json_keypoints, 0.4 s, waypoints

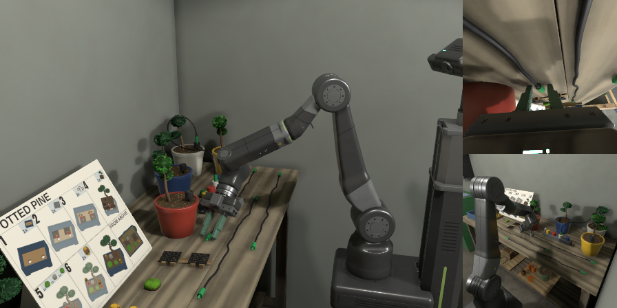R 533 210 16, 20 68 -71, -96 29 0, 30. Base. Camera 131 1424 692, 25 -92 -32, -97 -26 -1
{"arm": {"points": [509.3, 129.3, 100.7, 557.4, 203.3, 15.6, 509.6, 217.6, 15.7]}, "base": [0.0, 0.0, 0.000]}

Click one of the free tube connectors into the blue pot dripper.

{"arm": {"points": [508.8, 129.2, 101.2, 542.8, 207.1, 15.9, 523.6, 212.8, 15.9]}, "base": [0.0, 0.1, 0.000]}
